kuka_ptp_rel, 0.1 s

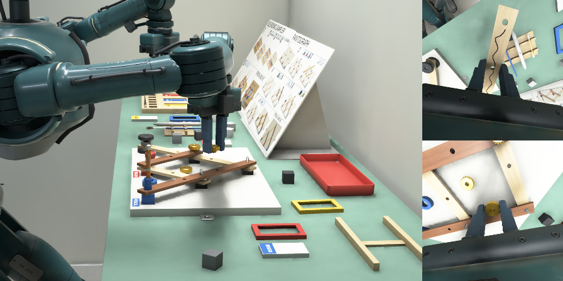R joints 99 11 -91 94 -81 90 -43, 413 25 64, 0 -1 -100, 81 59 0, 25. L joints 147 91 -120 120 103 -113 -8, 310 412 140, 0 0 -100, 64 77 0, 25. Torso joints 243. Base. Camera 260 -1401 442, 10 96 -25, 100 -10 2

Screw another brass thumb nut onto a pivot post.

R: PTP_REL {A1 -0.27, A2 -0.16, A3 0.66, A4 -1.09, A5 -0.51, A6 0.47, A7 -10.97}
R: GRIP(20.2)
L: GRIP(19.0)
